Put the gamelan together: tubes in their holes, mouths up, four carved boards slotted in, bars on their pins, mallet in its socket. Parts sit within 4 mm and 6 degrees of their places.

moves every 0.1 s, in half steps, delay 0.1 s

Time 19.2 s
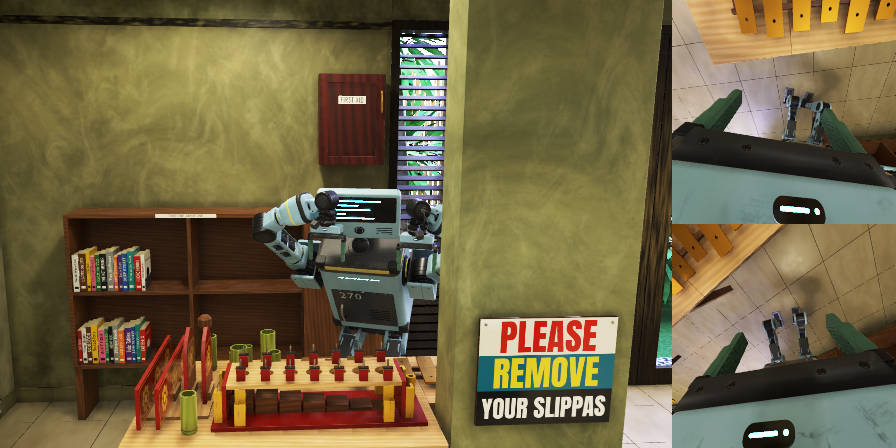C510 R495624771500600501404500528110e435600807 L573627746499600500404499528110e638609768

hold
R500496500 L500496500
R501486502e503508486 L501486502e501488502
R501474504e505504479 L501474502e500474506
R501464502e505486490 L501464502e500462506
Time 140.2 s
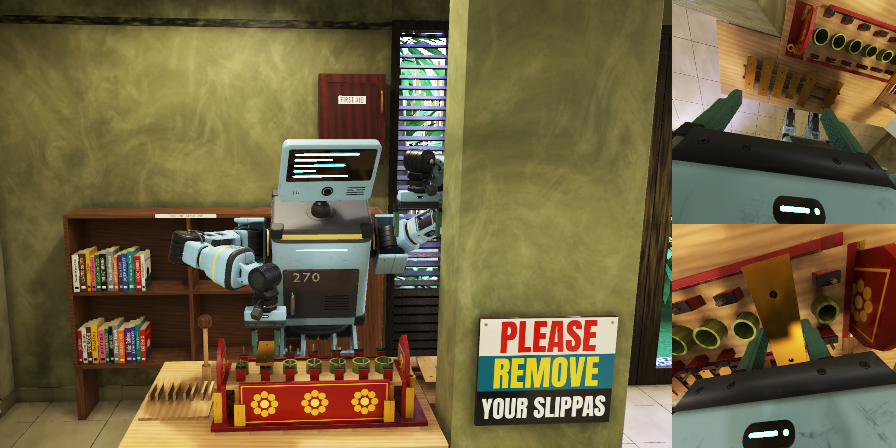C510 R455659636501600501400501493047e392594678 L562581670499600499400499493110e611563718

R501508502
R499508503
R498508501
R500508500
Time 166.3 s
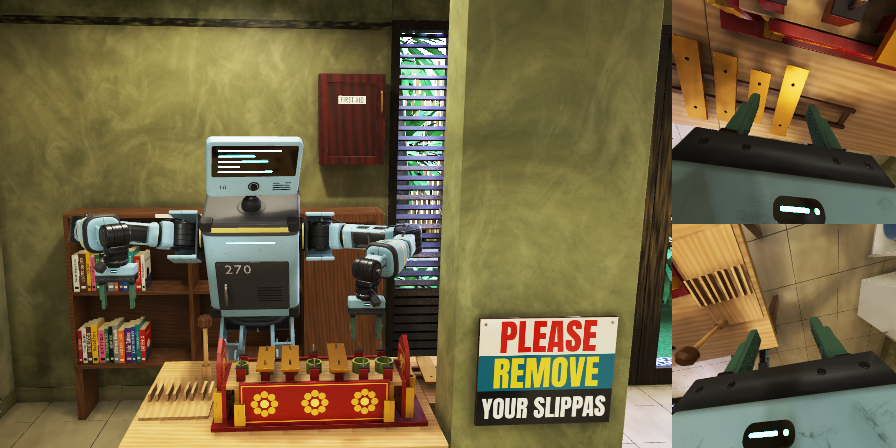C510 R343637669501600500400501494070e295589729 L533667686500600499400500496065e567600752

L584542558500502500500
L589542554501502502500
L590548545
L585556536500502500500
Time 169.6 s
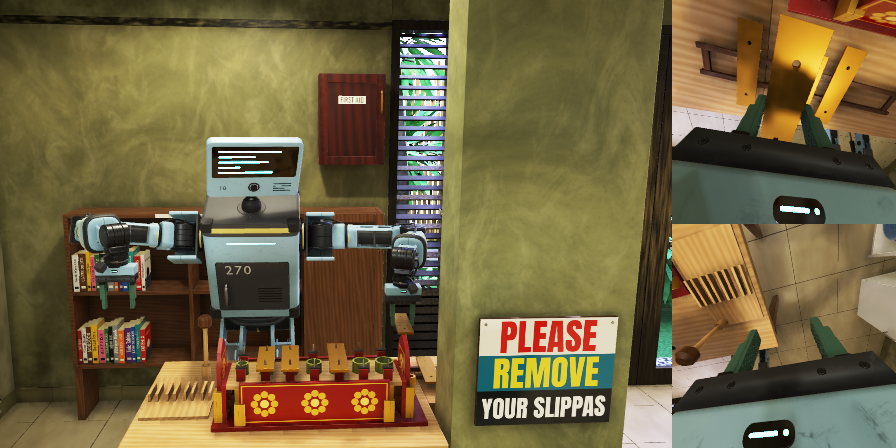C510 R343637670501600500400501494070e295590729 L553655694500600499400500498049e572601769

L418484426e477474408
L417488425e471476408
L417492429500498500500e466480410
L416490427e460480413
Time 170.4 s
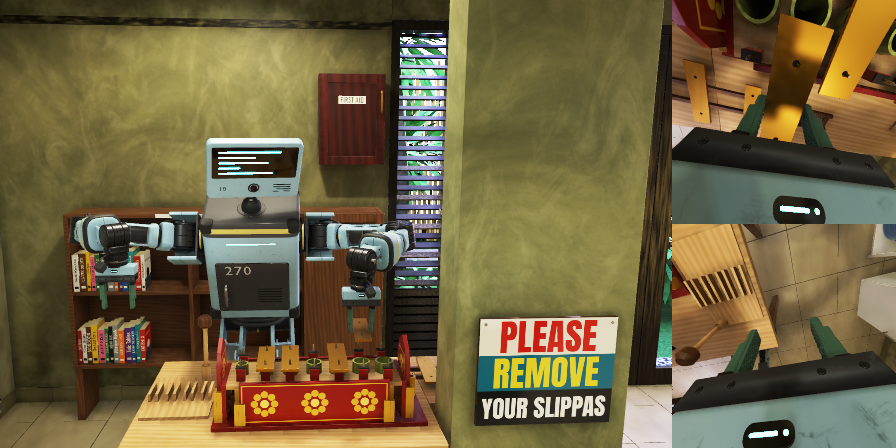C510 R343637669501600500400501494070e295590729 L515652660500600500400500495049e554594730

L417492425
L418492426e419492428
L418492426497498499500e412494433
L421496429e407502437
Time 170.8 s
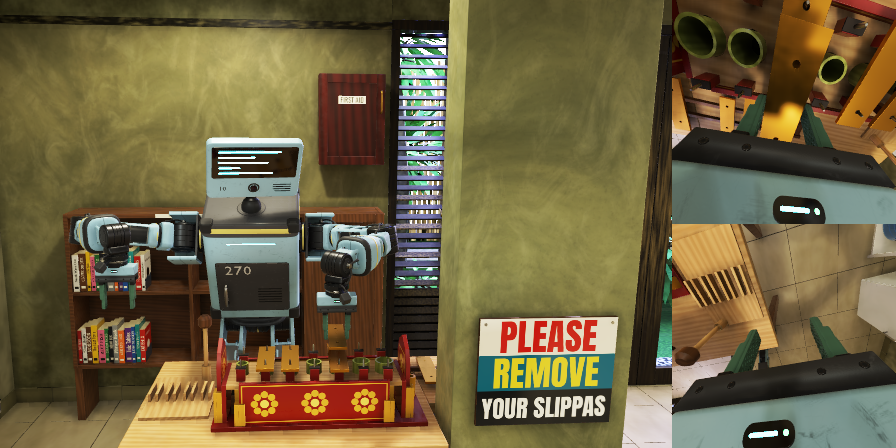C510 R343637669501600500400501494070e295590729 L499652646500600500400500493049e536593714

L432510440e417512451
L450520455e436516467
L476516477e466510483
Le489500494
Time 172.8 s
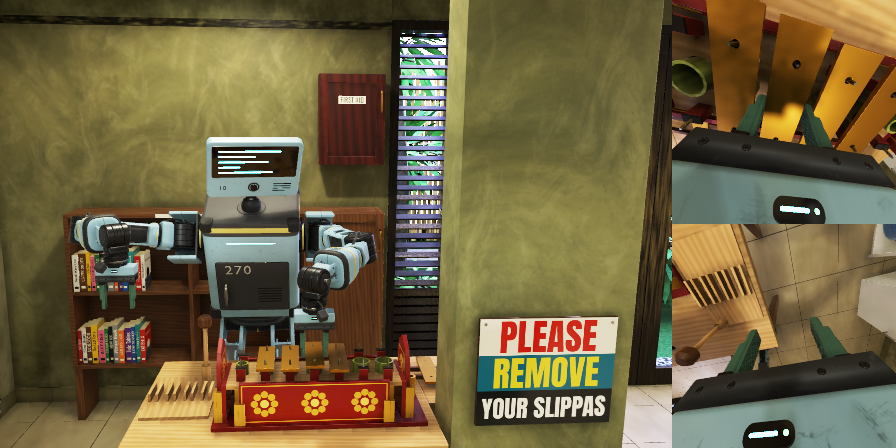C510 R343637669501600500400501494070e295590729 L488661636500600498400500492049e523599706

L500506500
L500506500
L498504501
hold
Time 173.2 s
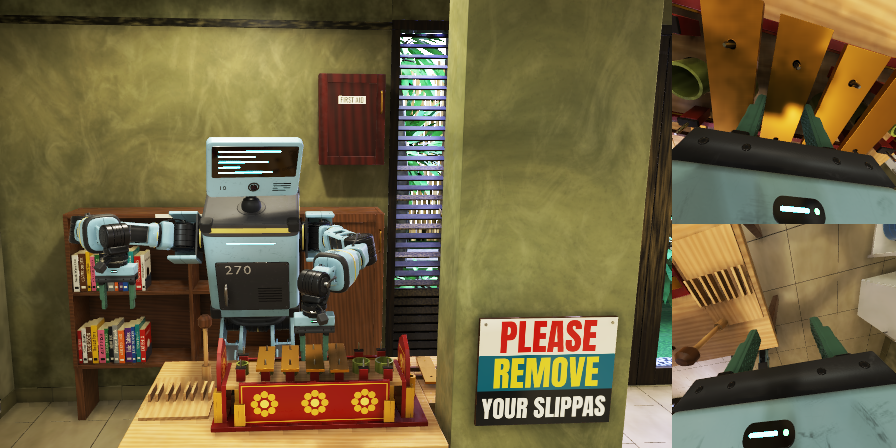C510 R343637669501600500400501494070e295590729 L488662636500600499400500492049e522600706

hold
L500502500500500500510
L500502500500500500505
hold
L500502500
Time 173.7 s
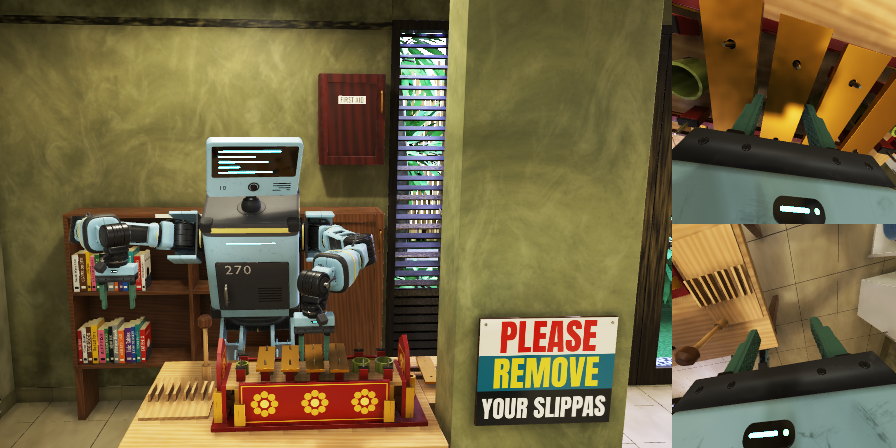C510 R343637669501600500400501494070e295590729 L488663636500600499400500492054e522600706

L500490500
L500466500
L505442509e511466506
L514428525e531456520
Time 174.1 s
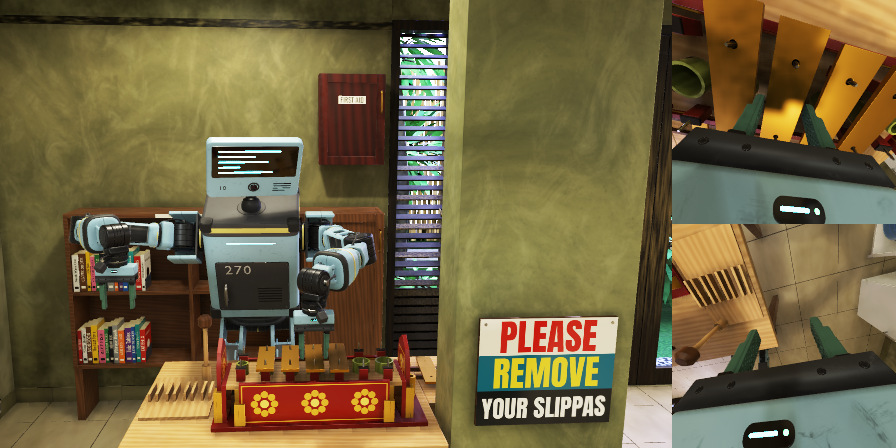C510 R343637669501600501400501494070e295590729 L488656637500600499400500492054e523597706

L525442548500502500500e555466530
L537482574e577484545
L544516586500502500514e589500558
L545532590e583508560
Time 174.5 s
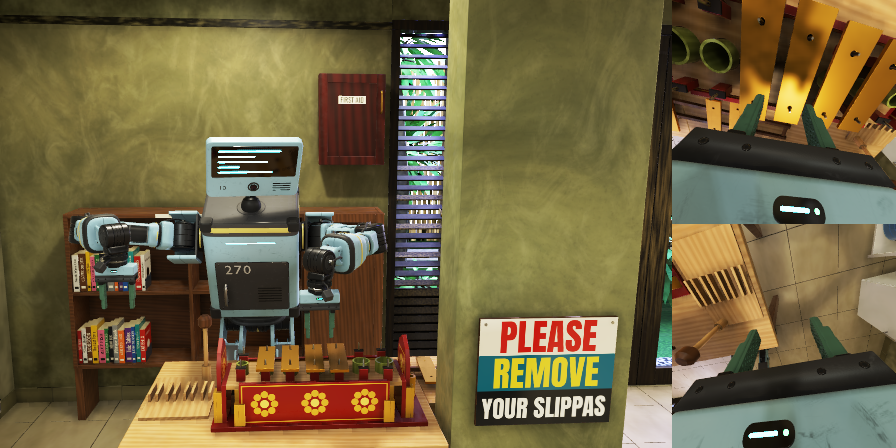C510 R343637669501600500400501494070e295589729 L494650648500600498400500493054e539592716

L545532590503502501500e576510563
L545532590503502501500e571512567
L545534590e566512571
L545534590502502499500
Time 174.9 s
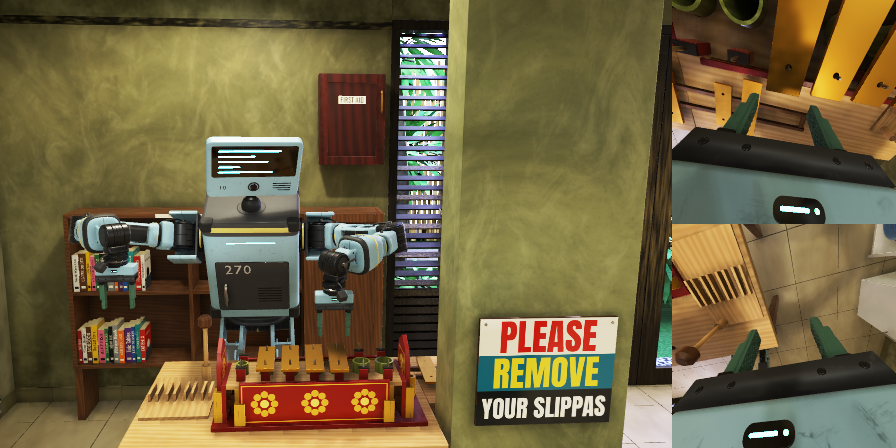C510 R343637669501600501400501494070e295590729 L505658670500600499400500495068e554595730

L544532588
L544536588503502501500
L541540585501504502500
L540550581
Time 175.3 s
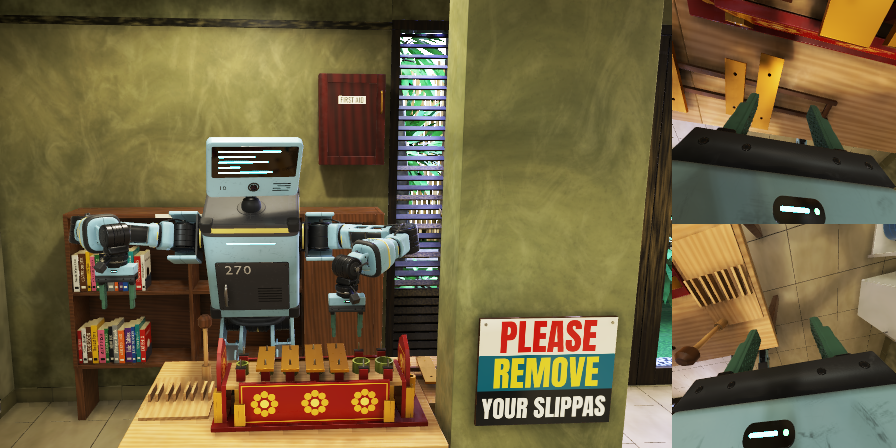C510 R343637669501600500400501494070e295590729 L515666689500600499400500497068e565600747

L531568563
L519586538
L508588516e499518498
L504572505
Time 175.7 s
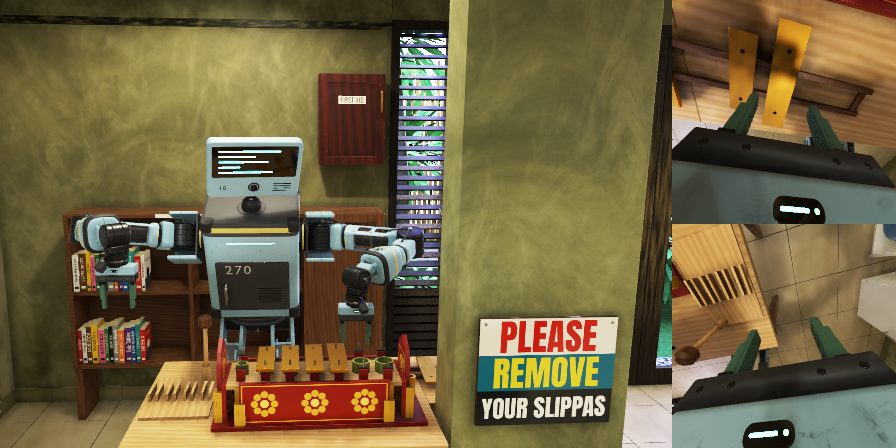C510 R343637670501600500400501494070e295590729 L520681698500600499400500497068e569605754

L500544500
L500520500
hold
hold
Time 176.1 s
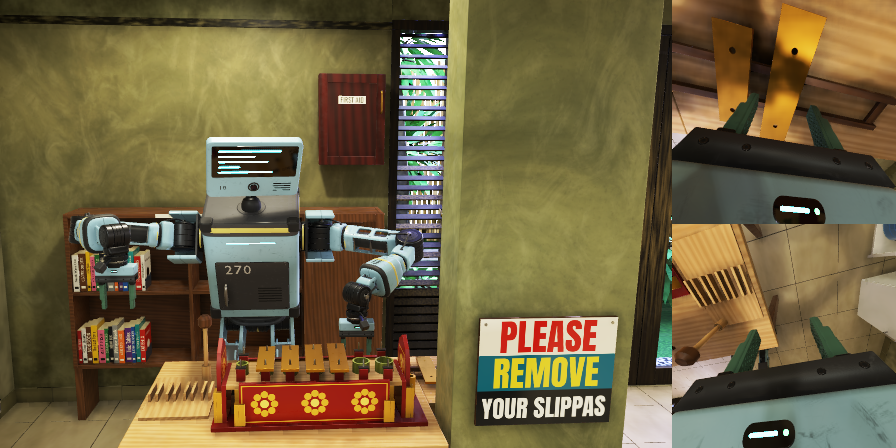C510 R343637669501600500400501494070e295589729 L520689698500600499400500497068e568606753

hold
L500518500500502500500
L502538499
L502546499
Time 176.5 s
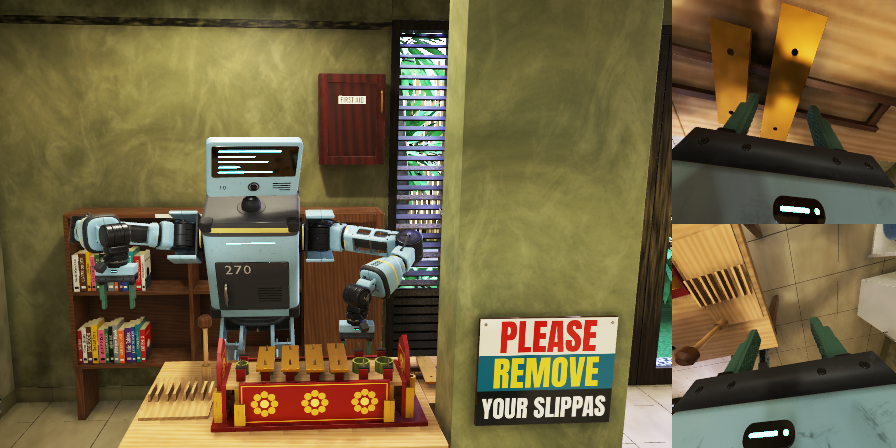C510 R343637669501600500400501494070e295589729 L520693698500600499400500498068e567608752

L502542499499500498500
L498526501
L500508500500500500500
hold
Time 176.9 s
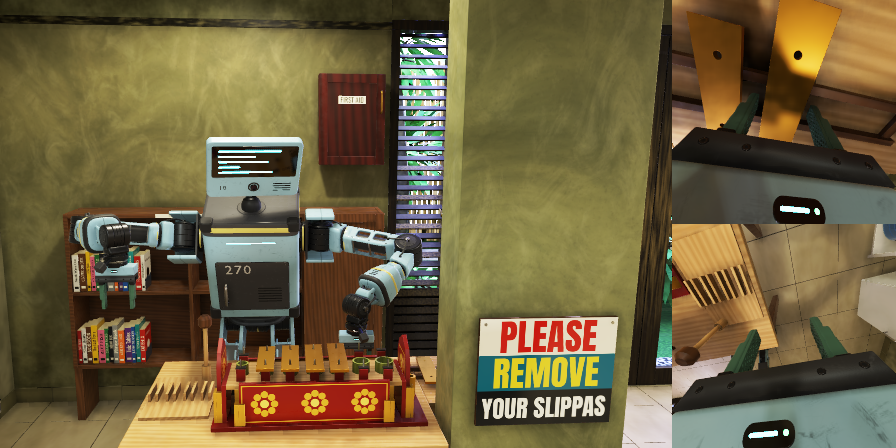C510 R343637669501600500400501494070e295589729 L520699698500600499400500498068e567610750

L500500500500500500472
hold
hold
hold
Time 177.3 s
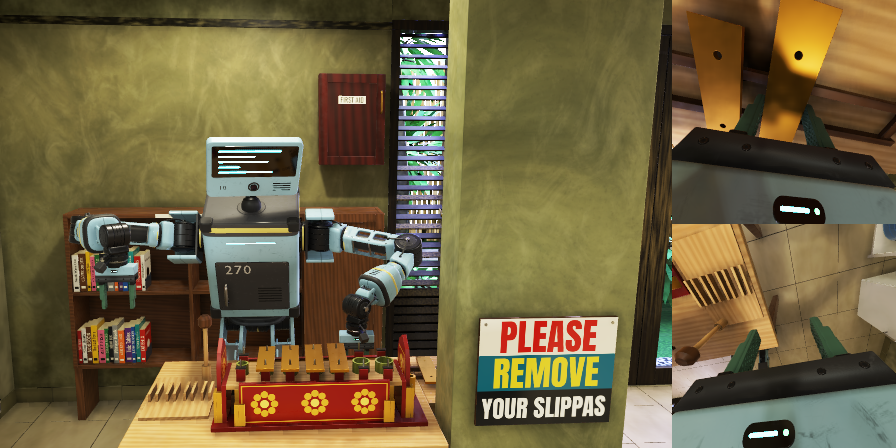C510 R343637669501600500400501494070e295589729 L520699698500600499400500498052e567610750

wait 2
L500476500
L500450500
L499414498
L497390499e512462525
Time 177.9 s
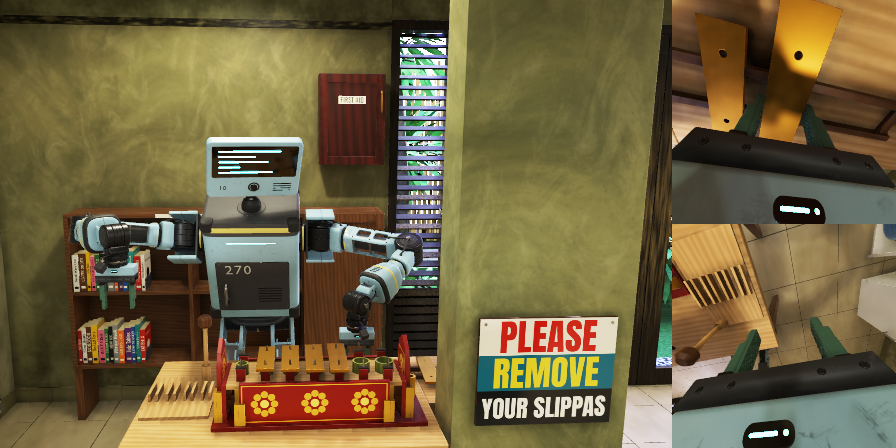C510 R343637669501600501400501494070e295589729 L520692698500600499400500498052e568607753

L499380498
L500382496
L504388483
L509398467
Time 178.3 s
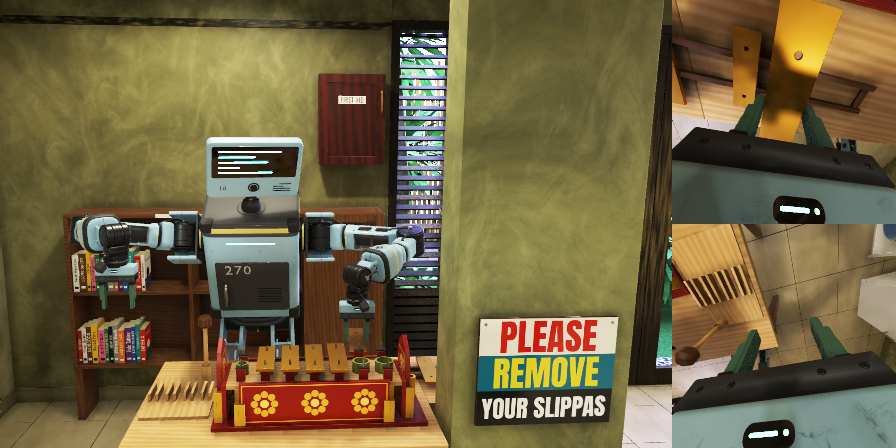C510 R343637669501600500400501494070e295590729 L520668698500600499400500498052e569601757

L516420436500498500500e487470466
L526444411e477472447
L529462397499496498500e472478438
L531472396e467484436
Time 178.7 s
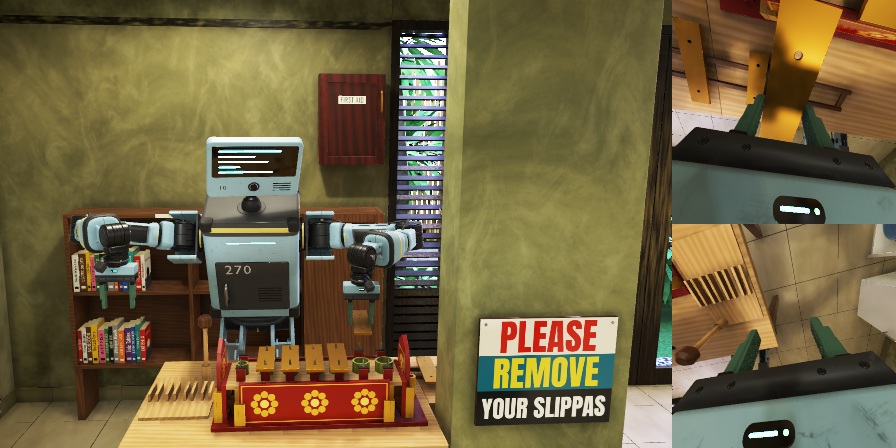C510 R343637669501600501400501494070e295590729 L525652680500600500400500497052e565595747

L530470394497498499500e460488434
L530470394498498501500e456484431
L530472394498496501500e447484428
L531476396
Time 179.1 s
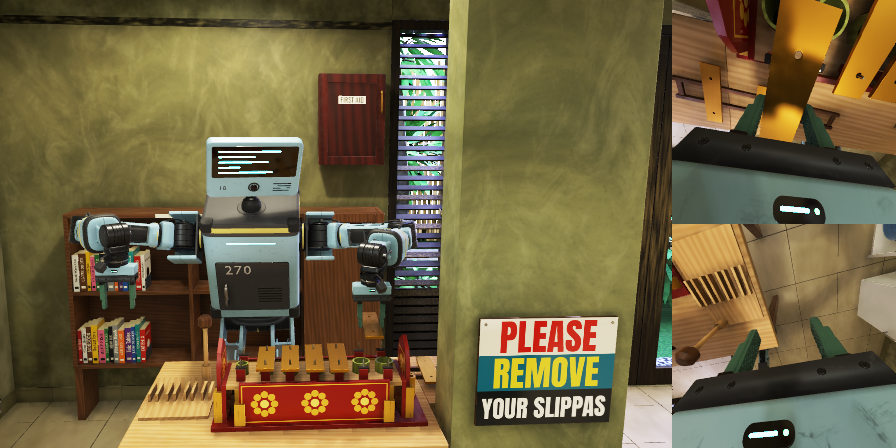C510 R343637669501600500400501494070e295590729 L531648661499600500400499495052e555592731

L526492406497498499500
L523512416499498498500
L518530442499498498500
L509542473
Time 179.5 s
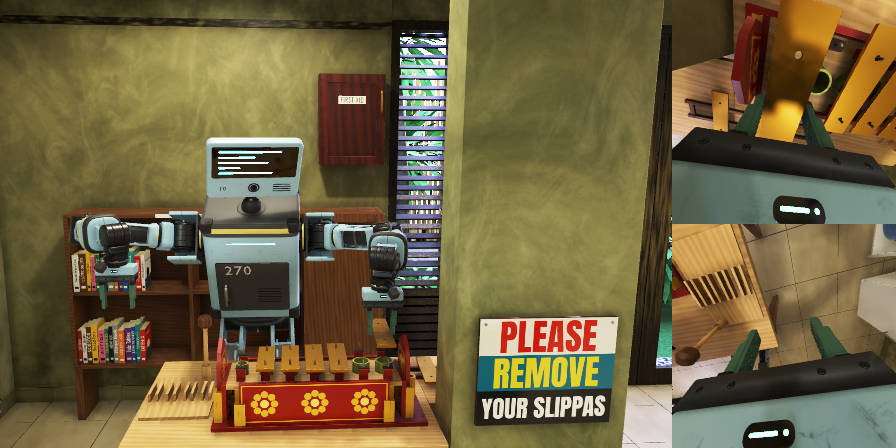C510 R343637669501600500400501494070e295590729 L536648641499600500400499494052e542595717

L504536494
hold
hold
hold
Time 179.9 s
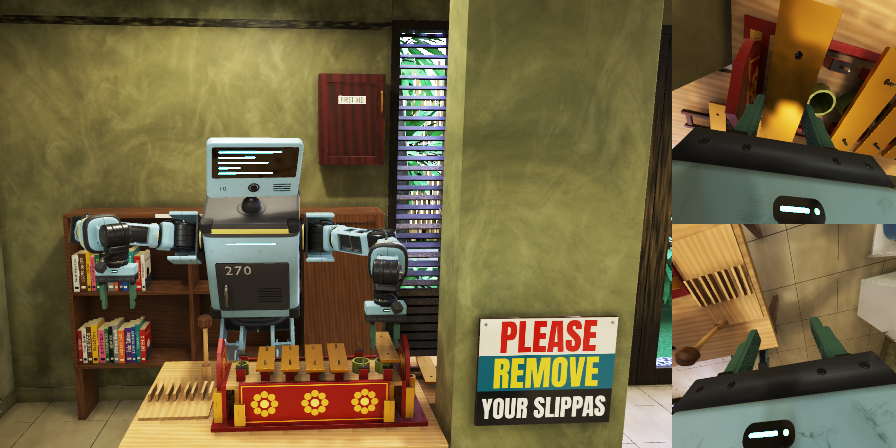C510 R343637669501600500400501494070e295590729 L537655639500600500400500493052e541598717

L500496500
L500498500
L500500500497500499500
L501502502
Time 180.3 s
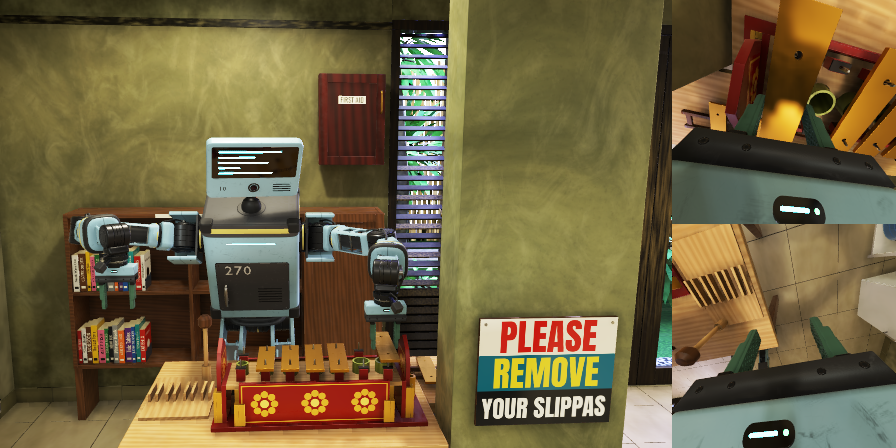C510 R343637669501600500400501494070e295590729 L537655639500600499400500493052e541598717

L501504502
L498506501
L498506501
L498506501
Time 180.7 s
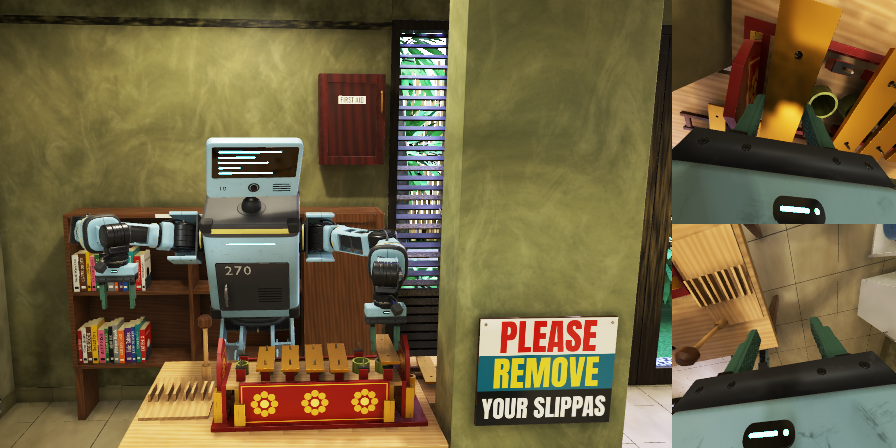C510 R343637669501600501400501494070e295590729 L537658639500600499400500493052e542599717

L500506500
L500504500
L500504500e498496501
L498506501e498496501
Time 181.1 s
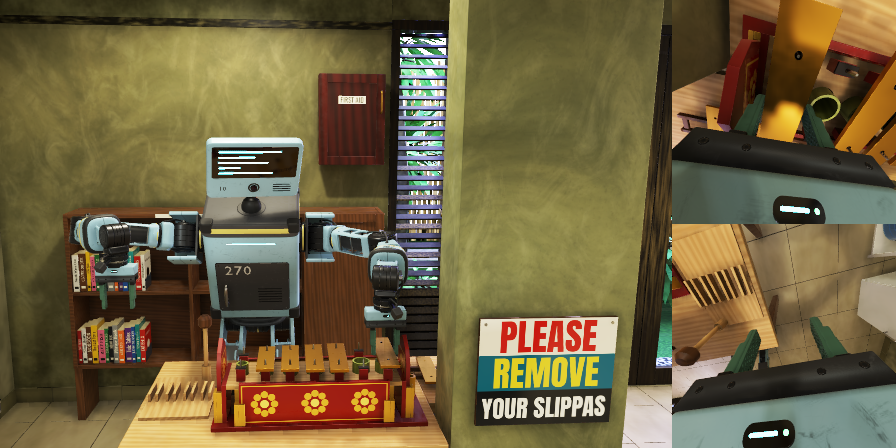C510 R343637669501600501400501494070e295590729 L537660639500600499400500493052e542600717

L498506501
L501508502
L500504500
L500500500
